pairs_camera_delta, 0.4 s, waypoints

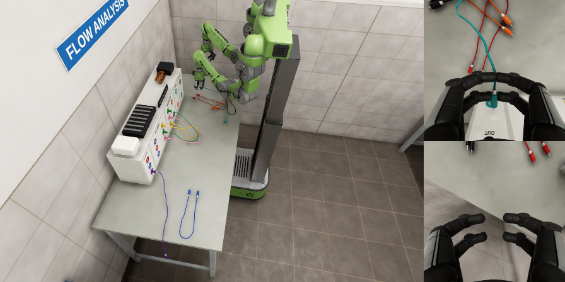R -37 -639 1911, -1 63 78, -92 29 -24, 27, tips 18 -22 130, 18 22 130, -18 21 130, -18 -21 130. L -87 -388 1763, -2 63 77, -17 76 -63, 0, tips 18 6 131, 18 -4 131, -18 -11 129, -18 11 129. Base. Camera 1284, 0 -63 -78

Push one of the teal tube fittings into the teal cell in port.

R: position x=+0 y=+0 z=-1 rotation rx=-0.1 ry=+0.0 rz=+0.0 grip=-1 thumb thumb_x=+0 thumb_y=+0 thumb_z=+0 index index_x=+0 index_y=+0 index_z=+0 middle middle_x=+0 middle_y=+0 middle_z=+0 ring ring_x=+0 ring_y=+0 ring_z=+0 | L: position x=-52 y=+38 z=+79 rotation rx=+1.1 ry=-1.2 rz=+0.9 thumb thumb_x=+0 thumb_y=-28 thumb_z=-27 index index_x=+0 index_y=+37 index_z=-43 middle middle_x=+0 middle_y=+37 middle_z=-35 ring ring_x=+0 ring_y=-37 ring_z=-35 | base forward=+0 left=+0 turn_left=+0.0
